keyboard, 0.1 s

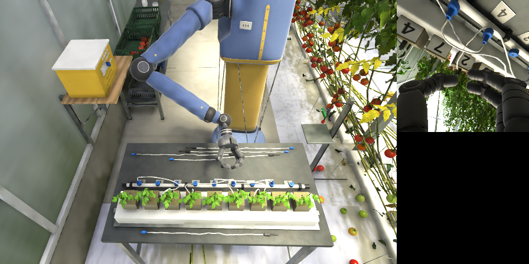R 128 1096 671, 9 40 -91, 89 37 25, 16, tips 0 -20 158, 15 19 159, -15 19 160. Base. Camera 2056, -3 77 64, 100 4 0

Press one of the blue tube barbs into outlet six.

> a13 f2 w8 i3 q2 j2
